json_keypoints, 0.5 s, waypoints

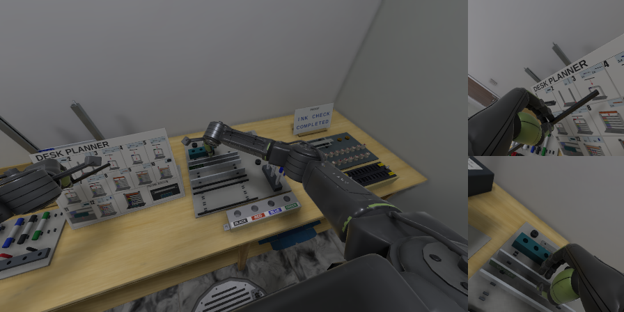R 649 -79 98, 0 1 -100, 100 0 0, 11, tips 15 34 124, 23 60 126, 6 60 125, -10 40 66, -22 39 59. L 510 356 244, 28 22 -94, -82 -46 -35, 0, tips 15 -41 123, 24 -53 125, 7 -53 125, -10 -42 56, -22 -42 51. Base. Head -17 47. Camera 100 -22 655, 65 -21 -73, -30 -95 0
{"right": {"points": [649.1, -80.8, 218.1, 633.9, -79.5, 98.1, 665.1, -79.5, 98.2], "thumb": [14.7, 33.6, 124.2], "index": [23.4, 59.8, 125.6], "middle": [6.1, 59.9, 125.3], "ring": [-9.6, 40.2, 65.5], "little": [-21.5, 38.8, 59.2]}, "left": {"points": [477.3, 330.0, 356.8, 502.1, 351.5, 240.9, 518.5, 360.7, 247.9], "thumb": [15.4, -40.6, 123.1], "index": [23.6, -53.5, 124.9], "middle": [6.5, -53.5, 124.6], "ring": [-9.9, -42.3, 56.1], "little": [-21.7, -41.6, 51.3]}, "base": [0.0, 0.0, 0.000], "head": [-0.304, 0.814]}

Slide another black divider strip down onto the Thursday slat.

{"right": {"points": [648.8, -80.8, 218.2, 633.3, -79.6, 98.2, 665.0, -79.6, 98.3], "thumb": [14.7, 33.8, 124.2], "middle": [5.8, 60.5, 125.3], "ring": [-9.6, 40.2, 65.3], "little": [-21.2, 39.0, 58.4]}, "left": {"points": [487.9, 452.7, 397.3, 519.7, 483.7, 285.4, 533.9, 494.7, 294.3], "thumb": [23.1, -87.3, 89.3], "index": [17.1, -27.8, 109.5], "middle": [3.3, -27.7, 106.6], "ring": [-9.9, -43.1, 55.3], "little": [-21.0, -40.7, 52.0]}, "base": [0.0, 0.2, 0.000], "head": [-0.303, 0.814]}
